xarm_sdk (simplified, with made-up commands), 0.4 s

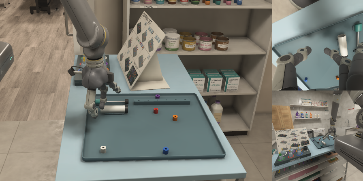R 503 -79 88, 4 3 -100, 38 92 5, 38, tips 0 -32 175, 30 121 160, 0 30 178, -30 125 157. Base. Camera 546 -1118 703, 8 88 -46, 100 -7 3
arm.set_servo_cartesian([502.8, -79.3, 88.2, 177.4, 1.3, 157.3])
arm.set_gripper_position(213)
arm.move_thumb(0.0, -31.6, 175.5)
arm.move_index(30.3, 120.8, 160.4)
arm.move_middle(0.0, 29.7, 177.9)
arm.move_ring(-30.3, 124.7, 157.0)
base.move(0.0, 0.0, 0.0)

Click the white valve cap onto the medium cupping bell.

arm.set_servo_cartesian([515.5, -176.9, 73.9, 178.1, 0.5, 147.4])
arm.set_gripper_position(216)
arm.move_thumb(0.0, -32.2, 175.6)
arm.move_index(30.3, 124.4, 156.8)
arm.move_middle(0.0, 30.3, 177.9)
arm.move_ring(-30.3, 124.7, 157.1)
base.move(0.1, 0.1, 0.0)
